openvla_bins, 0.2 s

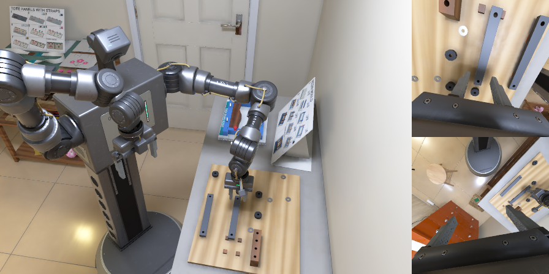R -205 80 1084, 1 74 67, 70 -49 52, 110. L 132 249 1473, 1 73 68, -98 -12 15, 46. Base. Camera 1282, -1 -74 -67

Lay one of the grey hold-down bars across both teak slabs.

128 128 128 128 128 128 255 121 158 119 128 128 128 106 128 128 128
